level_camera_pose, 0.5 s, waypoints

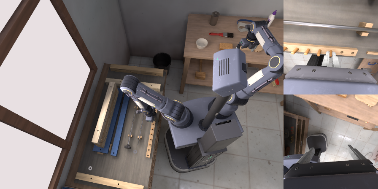R 601 1117 861, 0 100 0, 98 0 20, 110. L -40 1467 519, 21 98 -4, 19 0 98, 8. Base. Camera 1517, -8 89 45, 100 9 0
R650779465500600500598500520110 L490867380521598496519500598008 B500500500

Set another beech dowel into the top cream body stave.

L489854380521598496519500598000
